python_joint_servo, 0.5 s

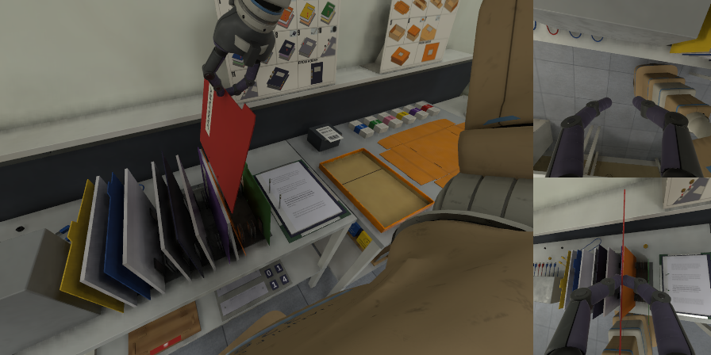R joints 149 37 -112 110 -67 19 -87, 453 -218 439, 54 17 -82, -18 -94 -31, 0, tips 0 -6 145, 0 6 145. L joints 162 46 -147 110 -81 41 -137, 318 411 347, 0 0 -100, 0 -100 0, 30, tips 0 24 146, 0 -23 147. Torso joints 540. Base. Head -37 46. Camera 83 -47 605, 56 -42 -72, -60 -80 0
right.servo_j([2.597, 0.641, -1.957, 1.924, -1.172, 0.325, -1.520])
right.gripper.move(0.000)
right.move_thumb(0.000, -0.006, 0.145)
right.move_index(0.000, 0.006, 0.145)
left.servo_j([2.834, 0.809, -2.561, 1.919, -1.415, 0.714, -2.387])
left.gripper.move(0.030)
left.move_thumb(0.000, 0.024, 0.146)
left.move_index(0.000, -0.023, 0.147)
torso.move(0.540)
base.move(0.000, 0.000, 0.000)
head.move(-0.638, 0.801)

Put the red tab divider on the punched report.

right.servo_j([2.640, 0.976, -2.010, 2.013, -1.133, 0.325, -1.660])
right.move_thumb(0.000, 0.013, 0.134)
right.move_index(0.000, -0.023, 0.126)
left.servo_j([2.833, 0.807, -2.560, 1.919, -1.415, 0.713, -2.386])
head.move(-0.636, 0.800)
